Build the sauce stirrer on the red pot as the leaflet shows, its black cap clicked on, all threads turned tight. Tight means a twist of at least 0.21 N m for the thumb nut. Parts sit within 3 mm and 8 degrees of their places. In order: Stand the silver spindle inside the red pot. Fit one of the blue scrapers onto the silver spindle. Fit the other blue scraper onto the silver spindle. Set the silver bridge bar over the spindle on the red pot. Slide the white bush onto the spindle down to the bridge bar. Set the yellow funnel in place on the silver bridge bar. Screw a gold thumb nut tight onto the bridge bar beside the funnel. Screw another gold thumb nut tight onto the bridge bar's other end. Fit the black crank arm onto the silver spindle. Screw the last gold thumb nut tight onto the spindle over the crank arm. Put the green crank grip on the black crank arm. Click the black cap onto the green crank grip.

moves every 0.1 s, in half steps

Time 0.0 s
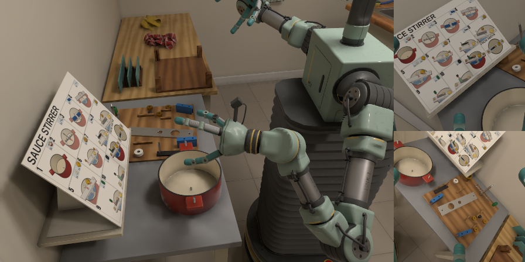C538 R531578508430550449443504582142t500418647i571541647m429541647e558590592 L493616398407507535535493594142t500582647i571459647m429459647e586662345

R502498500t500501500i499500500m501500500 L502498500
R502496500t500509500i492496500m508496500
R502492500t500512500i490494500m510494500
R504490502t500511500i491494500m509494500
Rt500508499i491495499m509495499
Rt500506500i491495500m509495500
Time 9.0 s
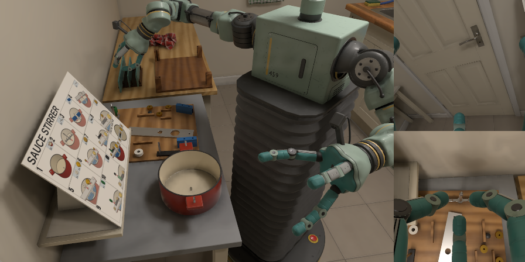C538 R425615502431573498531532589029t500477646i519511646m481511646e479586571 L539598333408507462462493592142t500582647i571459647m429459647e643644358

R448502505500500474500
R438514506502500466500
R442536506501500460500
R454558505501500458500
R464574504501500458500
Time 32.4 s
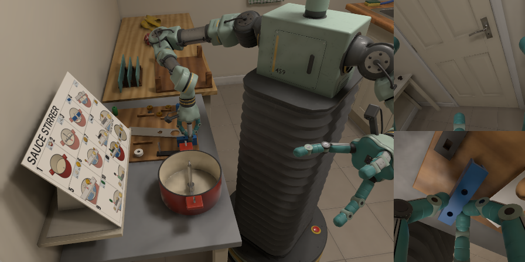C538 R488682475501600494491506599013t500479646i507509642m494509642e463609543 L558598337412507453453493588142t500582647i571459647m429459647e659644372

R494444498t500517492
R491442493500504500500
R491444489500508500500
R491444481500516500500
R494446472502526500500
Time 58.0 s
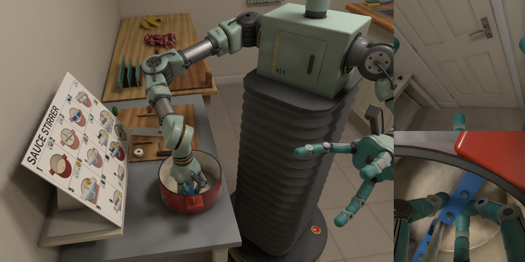C538 R489686406507600501401507491012t500478646i506508642m494508642e465608471 L559598337412507453453493588142t500582647i571459647m429459647e659644372

hold
hold
R500498504
hold
hold
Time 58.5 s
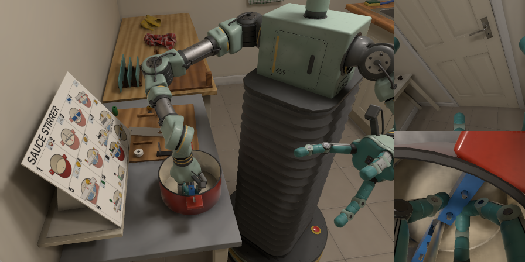C538 R489686406507600501401507491012t500478646i506509642m494509642e465608471 L559598337412507453453493588142t500582647i571459647m429459647e659644372

hold
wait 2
R498496506t500510496i495494496m505494496
R496496506t500501500i499499500m501499500
R496496506t500499500i501501500m499501500
Rt500498500i502501500m498501500
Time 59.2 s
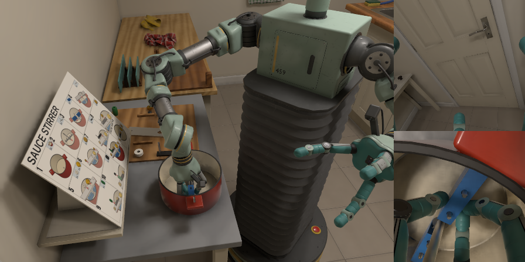C538 R489685407507600501401507491016t500476647i507510643m493510643e465608471 L559598337412507453453493588142t500582647i571459647m429459647e659644372

Rt500497500i503502500m497502500
Rt500497500i503502500m497501500
Ri503501500m497501500
Rt500500499i508502502m492502502
R500496504t500501500i510502503m491502503
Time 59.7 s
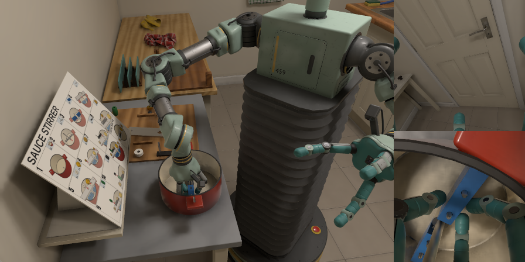C538 R489685407507600501401507491025t500474646i512512643m486512643e465608472 L559598337412507453453493588142t500582647i571459647m429459647e659644372

Ri510502503m491502503
Ri509502503
Ri508502502
Ri507502502
Ri507501501
R500494498
R500484498i506502501
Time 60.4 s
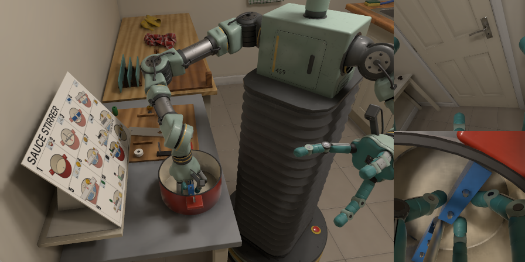C538 R489685407507600501401507492033t500474647i521512646m480513646e465608472 L559598337412507453453493588142t500582647i571459647m429459647e659644372

R500468498
R500446496
R500428496i504502500
R500416496
R500416502i500500499
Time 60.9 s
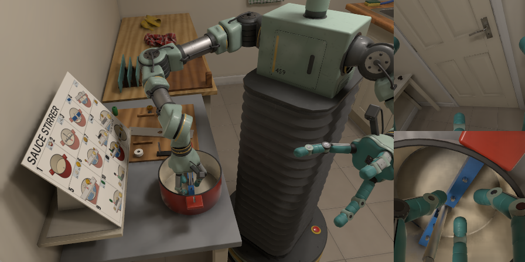C538 R489675407507600501401507491036t500474647i525514647m480513646e463601472 L559598337412507453453493588142t500582647i571459647m429459647e659644372

R500428504t500499500i498499500m498500501
R500444504
R500466504
hold
hold
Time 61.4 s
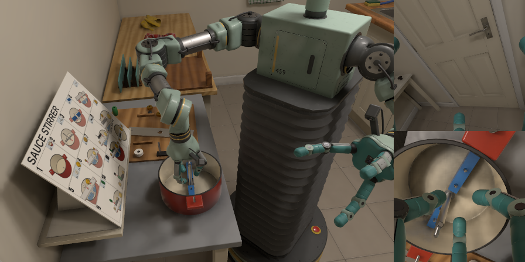C538 R489664407507600501401507491036t500473647i523513647m478513647e462594473 L559598337412507453453493588142t500582647i571459647m429459647e659644372

hold
Rm499500500
Rt500494502i506503502m494503502
Rt500480505i520512505m479512505
Rt500458503i536521503m463521503
Rt500455498i539523498m460523498
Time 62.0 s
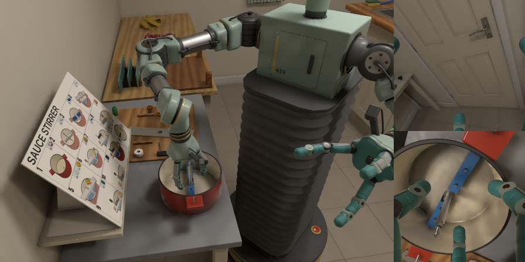C538 R489664407507600501401507491096t500443652i548528652m452528652e463594473 L559598337412507453453493588142t500582647i571459647m429459647e659644372

Rt500466495i530517495m470517495
Rt500483496
Rt500493498
hold
hold
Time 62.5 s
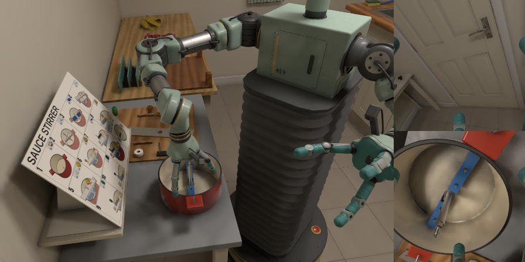C538 R489664407507600501401507491142t500418647i571540647m430540647e463594473 L559598337412507453453493588142t500582647i571459647m429459647e659644372

R499496512500504506500t500504500i498499500m502499500
R495494522499512512500t500514500i490495500m510495500
R491492539497520520500i490495500m510495500
R487490549496526526500t500510499i491495499m509495499
R486490555494530530500t500506500i492495499m509495499
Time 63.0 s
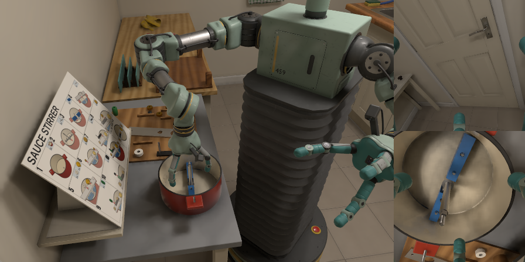C538 R486663413495600499400495503120t500433646i559534647m441534647e461592476 L559598337412507453453493588142t500582647i571459647m429459647e659644372

R486490557494532532500t500505500i491494499m509494499
R486490557492532533500t500504500i490494500m510494500
R486490557490530531500t500505500i489494500m511493500
R486490557490530531500t500507500i489494500m511494500
R486490557488530531500t500508500i489494500m511494500
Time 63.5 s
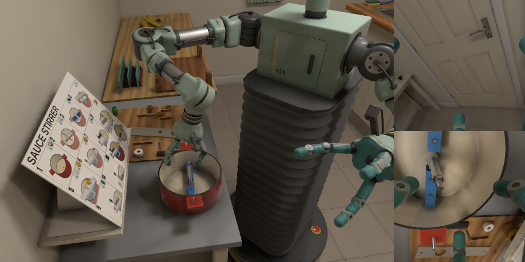C538 R482661425470595497408473528090t500442647i544525646m457525646e459588481 L559598337412507453453493588142t500582647i571459647m429459647e659644372

R486490557486530531500t500509500i489494496m511494495
R486492557486530529500t500509500i490494492m510494491
R486494557486530525500t500509500i489493487m511494487e498480506
R486498555485530521500t500511496i496498494m504498494e498478506
R483500553483528517500t500512492i497498494m504498495e499478510
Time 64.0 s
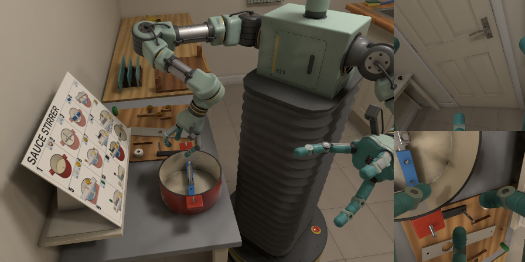C538 R479660437451587495424460551058t500457644i529517636m471517635e458584483 L559598337412507453453493588142t500582647i571459647m429459647e659644372

R479502549483528515500t500512489i498499497e495488516
R477502548483528511500t500510492i498499498e493490522
R475506546482528507500t500507499i493496496m507496496e496490524
R473510544482528503500t500499500i500500499m500500499e494484530
R469512540482530501500t500500497i501500500m499500500e494484532
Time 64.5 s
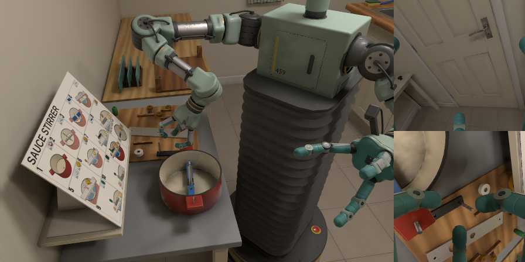C538 R473662446445583495439464571044t500468637i525515631m475515631e457581488 L559598337412507453453493588142t500582647i571459647m429459647e659644372

R469512540482530497500t500501498i497498499m502498499e493488543
R469514542484530493500t500501497i501501501m498501501e488500561
R469516550483530489500e487512581
R472518556485530487500
R478522562485530483500
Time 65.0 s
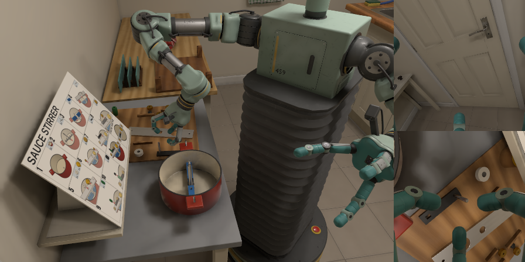C538 R466666456449586497456477587046t500469633i527516632m473516632e455581503 L559598337412507453453493588142t500582647i571459647m429459647e659644372

R484524565487530481500
R491526571488532477500e504540616
R497528574488534475500
R497528574490534473500
R495528571492534472500
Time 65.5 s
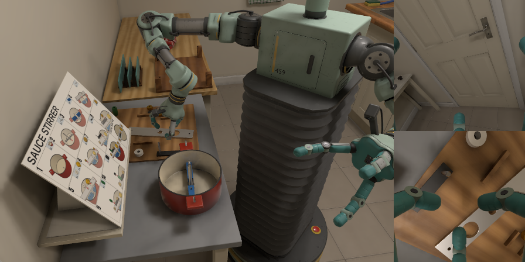C538 R465672470463593499474491596047t500469633i527516633m473516633e456589528 L559598337412507453453493588142t500582647i571459647m429459647e659644372

R494528565494534472500
R492528561494536472500
R490530559496536472500
R484530557496538474500
R483532553498536474500
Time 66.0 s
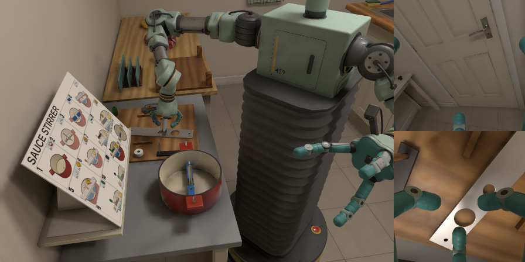C538 R462679485486599503503497600047t500469633i527516633m473516633e462592546 L558598337412507453453493588142t500582647i571459647m429459647e659644372

R483532547500536476500
R488532531503530478500
R495528514503524484500
R500520504501514490500
hold
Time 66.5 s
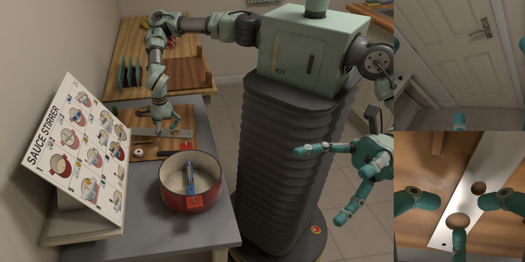C538 R461686490501600506521494598047t500469633i527516633m473516633e463594549 L558598337412507453453493588142t500582647i571459647m429459647e659644372

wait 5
R502498500
hold
hold
hold
R502500500
R502502500498500500500
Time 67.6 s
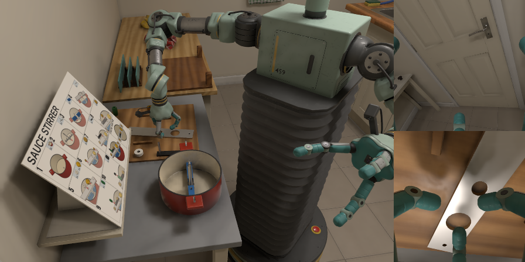C538 R461686490501600505521495598047t500469633i527516633m473516633e463595549 L558598337412507453453493588142t500582647i571459647m429459647e659644372

R502506500
R502508500
R502510502
R502512502
R502512502
